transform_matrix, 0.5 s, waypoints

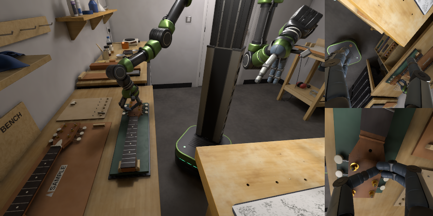R 652 -247 52, 12 -8 -99, 86 -49 14, 0, tips 0 -9 129, 12 4 128, -12 11 131. L 441 324 298, 27 -10 -96, 91 -31 29, 126, tips 0 75 145, 12 -74 147, -12 -74 147. Base. Camera 1137 334 557, -67 -49 -56, -58 81 -2
right matrix: 0.500 0.858 0.120 0.652 0.866 -0.494 -0.081 -0.247 -0.010 0.144 -0.989 0.052; gripper: 0.000; thumb: 0.000 -0.009 0.129; index: 0.012 0.004 0.128; middle: -0.012 0.011 0.131
left matrix: 0.320 0.907 0.273 0.441 0.947 -0.305 -0.095 0.324 -0.003 0.289 -0.957 0.298; gripper: 0.126; thumb: 0.000 0.075 0.145; index: 0.012 -0.074 0.147; middle: -0.012 -0.074 0.147
base: 0.000 0.000 0.000

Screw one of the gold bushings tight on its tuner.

right matrix: 0.980 -0.197 -0.028 0.652 -0.199 -0.970 -0.142 -0.254 0.000 0.145 -0.989 0.051; thumb: 0.000 -0.005 0.126; middle: -0.012 0.004 0.127
left matrix: 0.320 0.908 0.272 0.441 0.948 -0.305 -0.094 0.324 -0.003 0.288 -0.958 0.298
